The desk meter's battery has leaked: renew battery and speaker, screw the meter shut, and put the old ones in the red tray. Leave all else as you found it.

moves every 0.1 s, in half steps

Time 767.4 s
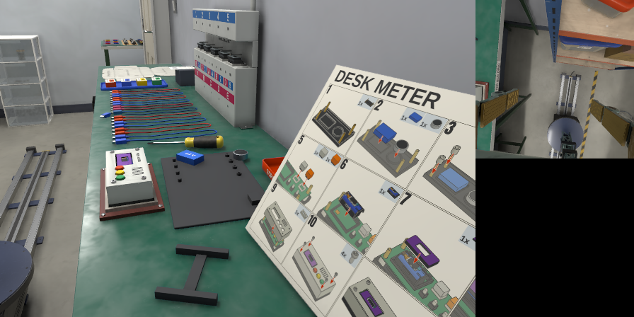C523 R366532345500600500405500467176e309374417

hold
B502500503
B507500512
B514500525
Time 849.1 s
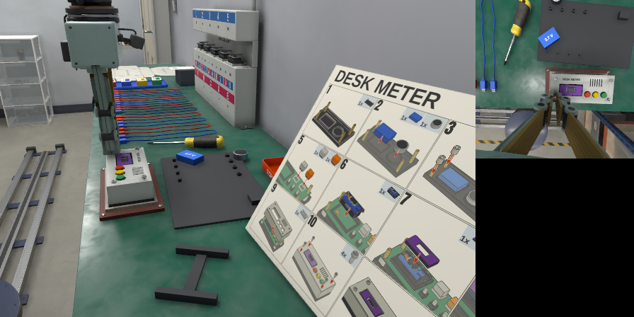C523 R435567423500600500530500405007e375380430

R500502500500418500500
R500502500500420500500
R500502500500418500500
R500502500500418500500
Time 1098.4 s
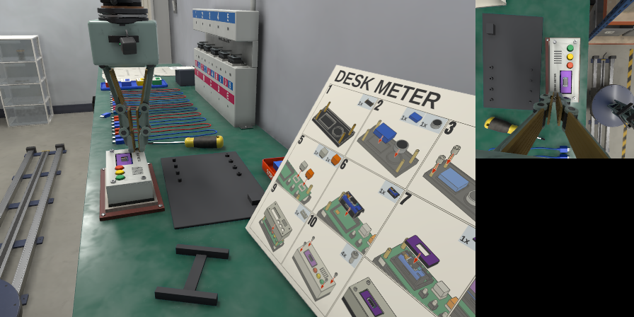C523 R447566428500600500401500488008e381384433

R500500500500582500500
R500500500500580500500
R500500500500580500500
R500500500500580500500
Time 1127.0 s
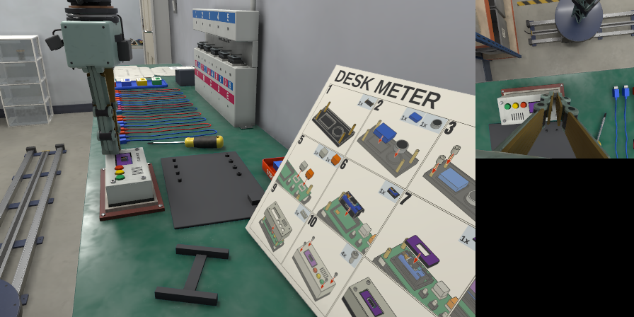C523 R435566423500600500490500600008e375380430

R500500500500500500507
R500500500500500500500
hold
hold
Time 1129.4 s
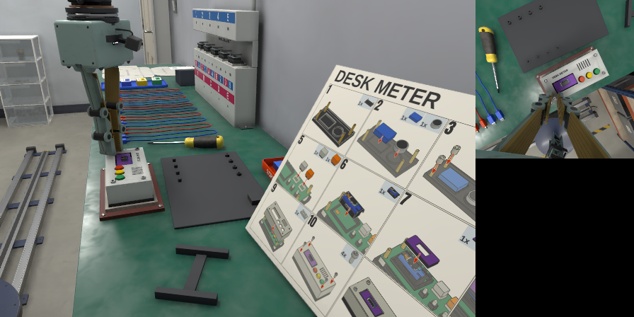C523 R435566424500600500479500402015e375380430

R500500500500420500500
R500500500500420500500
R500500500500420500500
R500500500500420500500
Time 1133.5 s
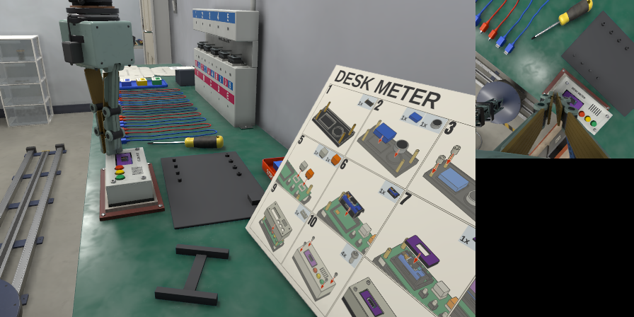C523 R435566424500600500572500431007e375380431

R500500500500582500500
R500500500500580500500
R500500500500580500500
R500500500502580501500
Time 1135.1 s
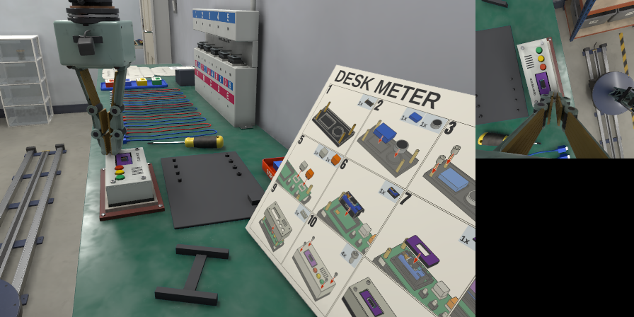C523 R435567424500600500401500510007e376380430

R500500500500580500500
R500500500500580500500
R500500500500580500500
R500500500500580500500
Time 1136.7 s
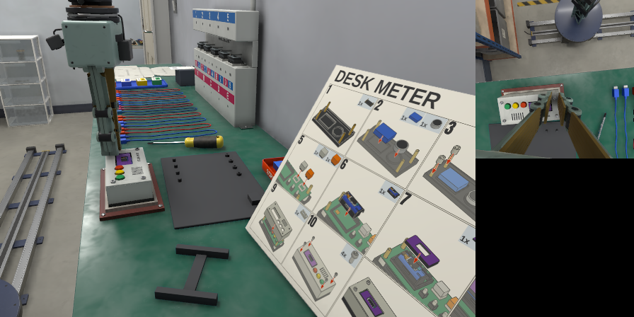C523 R435566424500600500490500599018e375380430

R500500500500466500500
R499500502500436500500
R499500502500422500500
R500500500500420500500
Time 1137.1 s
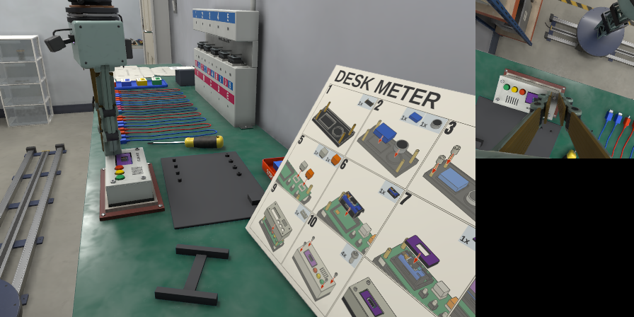C523 R435566424500600500445500584018e375380431

R501500498500420500500
R500500500500420500500
R500500500500420500500
R500500500500420500500
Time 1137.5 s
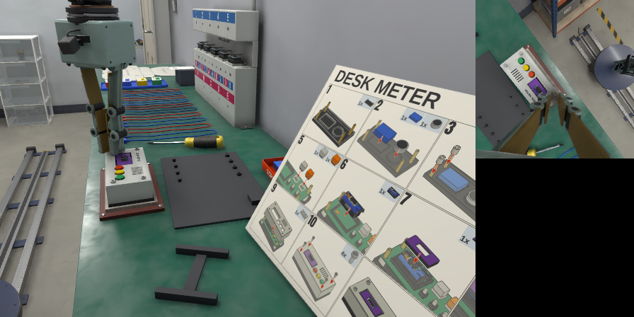C523 R435566424500600500407500536018e375380430

R500500500500422500500
R500500500500422500500
R500500500500420500500
R500500500500420500500
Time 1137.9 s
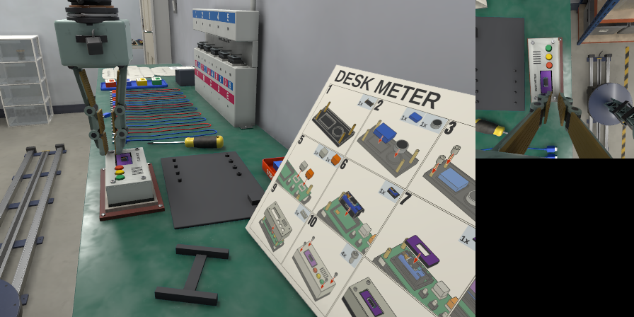C523 R435566424500600500403500476018e375380430

R500500500500422500500
R500500500500422500500
R500500500500420500500
R500500500500420500500
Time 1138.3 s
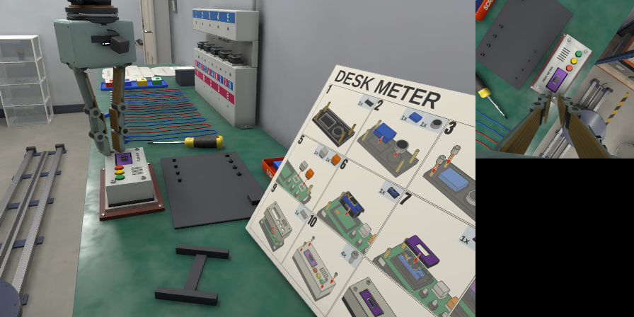C523 R435566424500600500434500425018e375380430

R500500500500422500500
R500502500500422500500
R500502500500420500500
R500502500500420500500
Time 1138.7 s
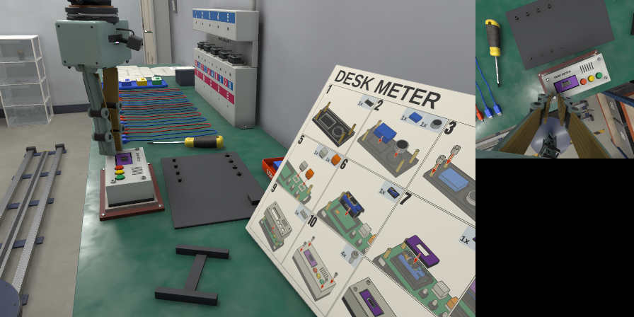C523 R435566424500600500489500401018e375380430

R500502500500422500500
R500502500500422500500
R502502501500420500500
R502502501500420500500
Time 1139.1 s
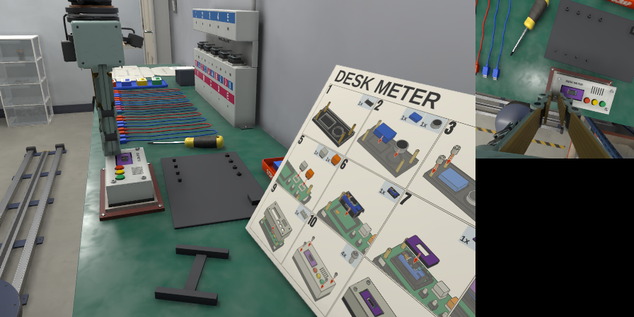C523 R435566424500600500548500412018e375380430

R500502500500422500500
R500502500500422500500
R500502500500420500500
R499502502500420500500
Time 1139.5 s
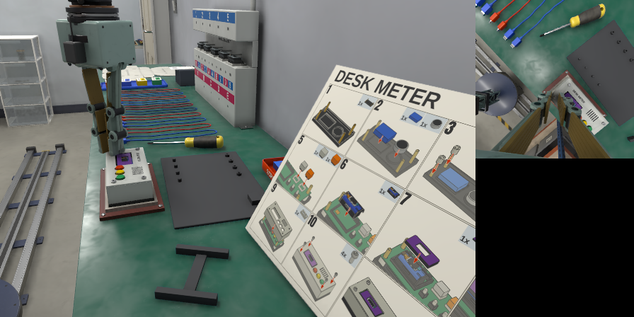C523 R435566424500600500590500456018e375380430

R500502500500420500500
R500502500500434500500
R500502500500466500500
R500502500500490500500
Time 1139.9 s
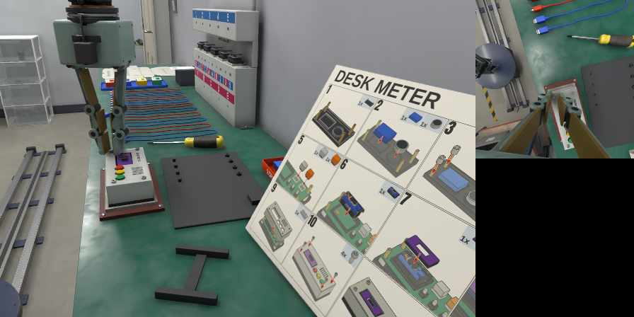C523 R435566424500600500600500493018e375380430

hold
R500502500500502500491
R500502500500502500491
R500502500500502500491
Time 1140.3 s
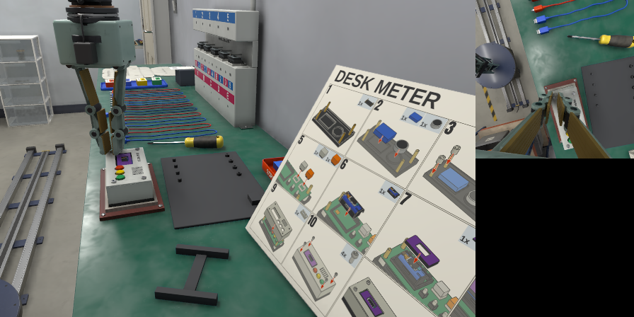C523 R435566424500600500600500493009e375380430

R500502500500502500485
hold
hold
hold
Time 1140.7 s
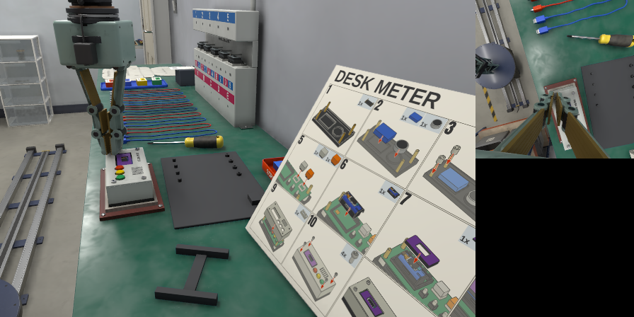C523 R435567424500600500600500492007e375380430

hold
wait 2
R498500499500534500500
R498500499500568500500
R500500500500578500500
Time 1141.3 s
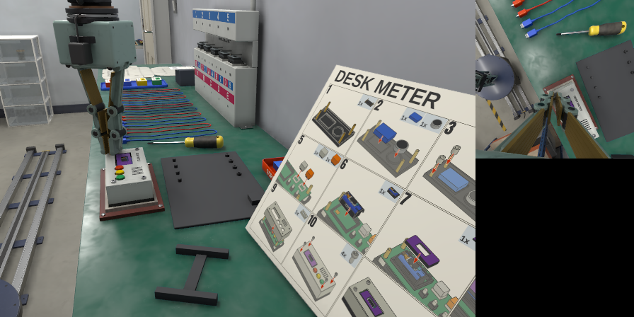C523 R435567424500600500594500467007e375380430

R500500500500578500500
R500500500500578500500
R500500500500580500500
R500500500500580500500
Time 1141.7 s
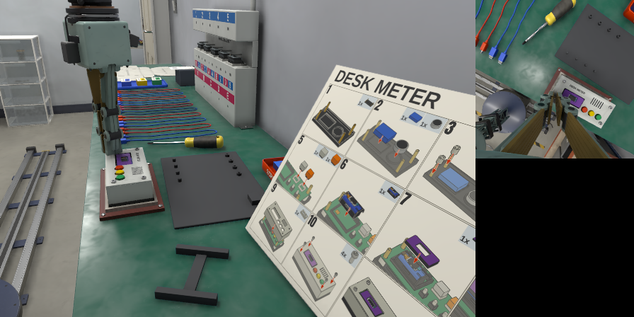C523 R435567424500600500559500419007e375380430

R497500501500580500500
R497500501500578500500
R499500502500580500500
R500500500502580501500
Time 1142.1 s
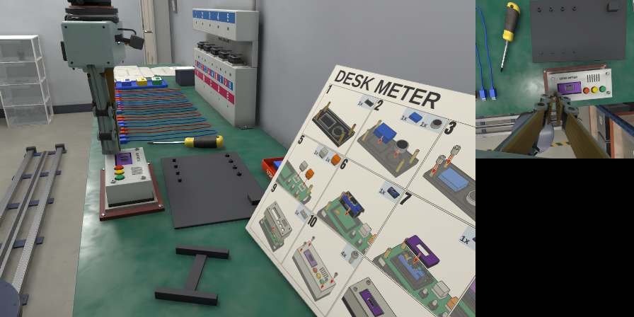C523 R435567424500600499502499400007e375380431

R500500500502580501500
R500500500502580501500
R499500502498580499500
R499500502498578499500
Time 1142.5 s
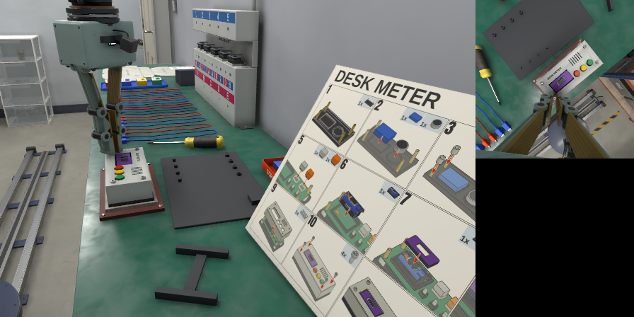C523 R435567424500600500444500417008e375380431

R499500502500580500500
R500500500502580501500
R502500501503580499500
R500500500501580498500
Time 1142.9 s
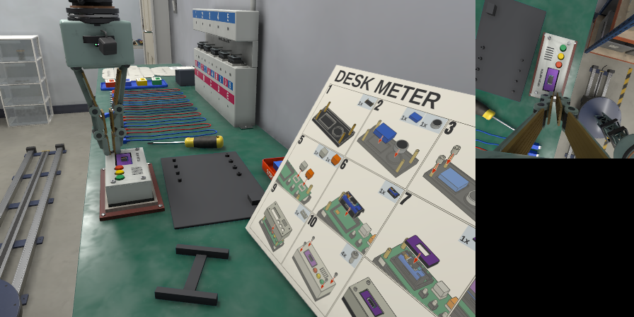C523 R435567424500600500407500464007e375380430

R500500500500580500500
R500500500499578502500
R500502500500578500500
R500502500501580498500
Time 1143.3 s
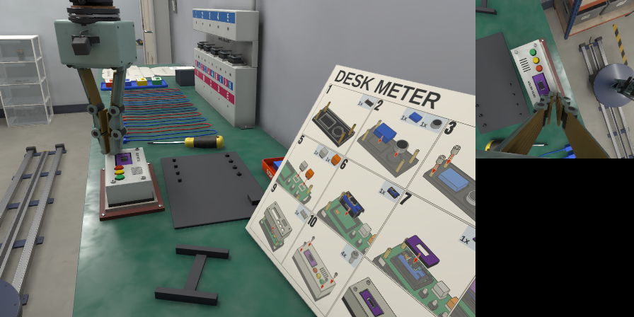C523 R435567424500600500403500523007e376380431

R498500499500582500500
R500500500501580503500
R500502500500580500500
R498502499498580499500
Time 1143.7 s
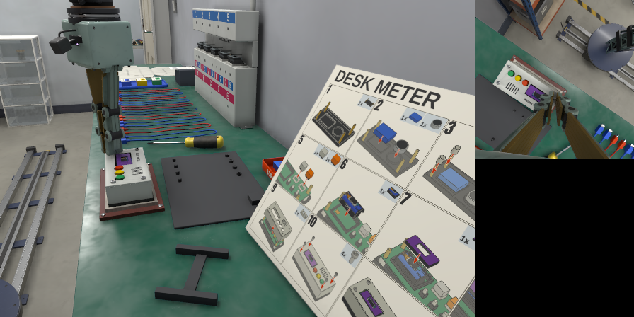C523 R435567424500600500434500576007e376380430

R498500499500580500500
R500500500502580501500
R500502500502568501500
R499502502500536500500
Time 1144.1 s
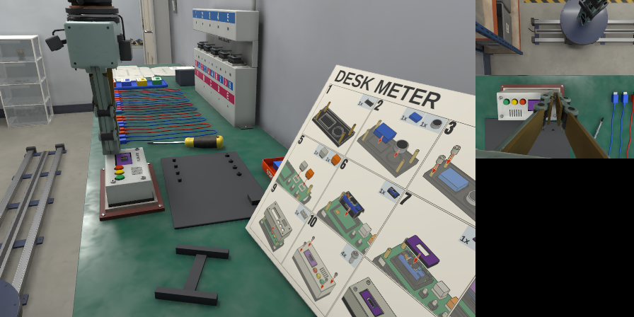C523 R435567424500600501486499599007e376380430

hold
hold
R500500500500500500500
hold
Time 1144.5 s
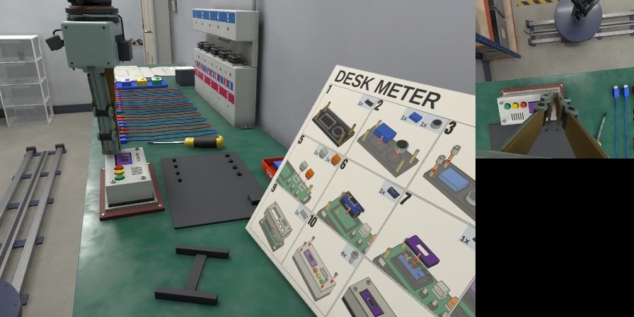C523 R435567424500600500491500600007e375380430

hold
hold
R500500500500500500511
hold
hold
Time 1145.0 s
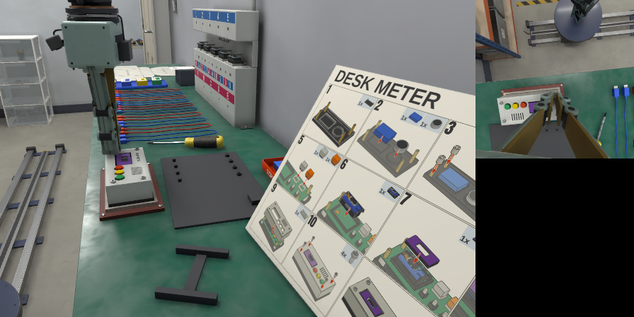C523 R435566424500600500491500600011e375380430

hold
hold
R500496500500498500500
R499488502500498500540
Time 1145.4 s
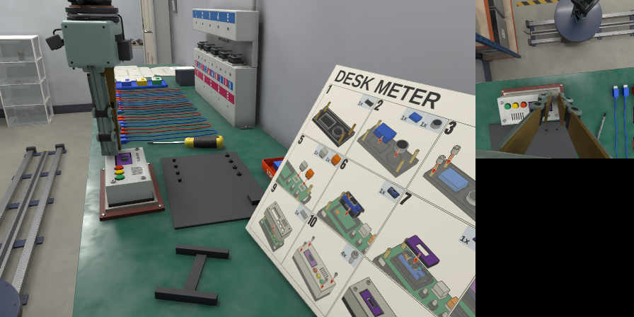C523 R435566424500600500491500600018e375380430

R499472502500500500540
R500454500500500500533
R500430500
R500408500
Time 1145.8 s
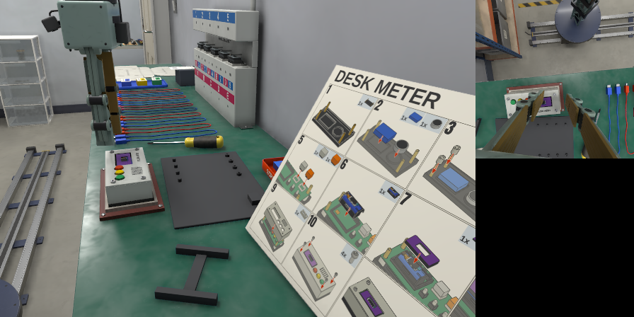C523 R435556424501600500490500600060e368374431

R500404500
R500414500
R500436500
R500456500
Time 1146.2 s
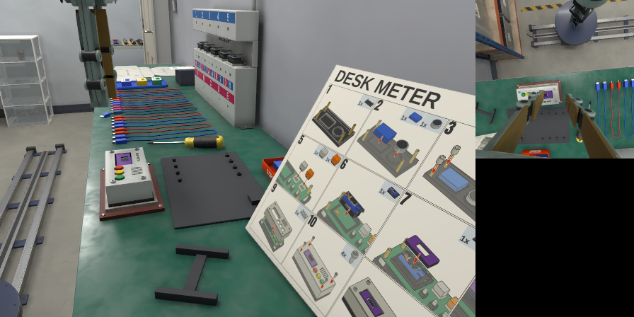C523 R434537424501600500490500600060e355365433

R503476499
hold
R500500500
hold
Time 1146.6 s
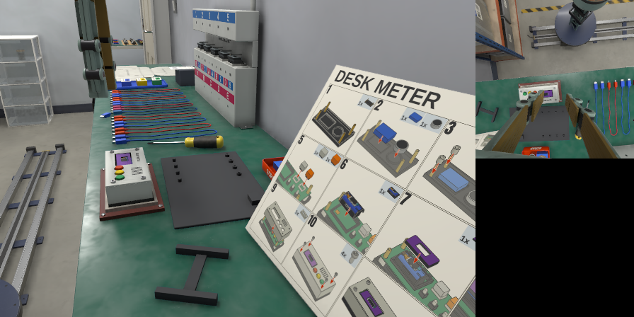C523 R435534424500600500490500600060e353364433

hold
hold
hold
hold
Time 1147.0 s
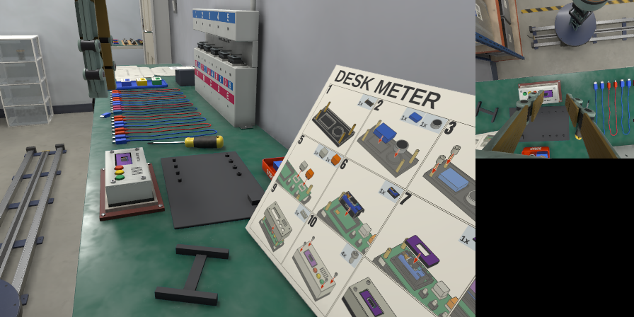C523 R435534424500600500490500600060e353364433

hold
hold
hold
hold
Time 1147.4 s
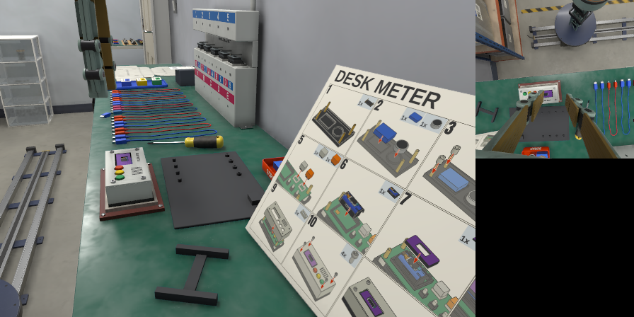C523 R435534424500600500490500600060e353364433

done
